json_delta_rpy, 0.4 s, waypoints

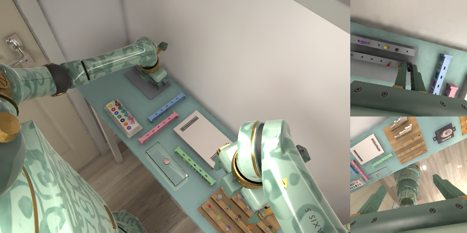R 398 -107 368, 0 0 -100, 0 -100 0, 110. L 482 430 44, 20 4 -98, 24 -97 1, 11. Base. Camera 211 -182 932, 25 43 -87, 88 -48 1

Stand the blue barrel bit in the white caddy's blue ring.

{"right": {"position": {"x": 0.0, "y": 0.1, "z": 0.0}}, "left": {"position": {"x": -0.3, "y": -0.1, "z": -0.6}, "grip": 0.03}, "base": {"forward": -0.1, "left": 0.0, "turn_left": 0.0}}
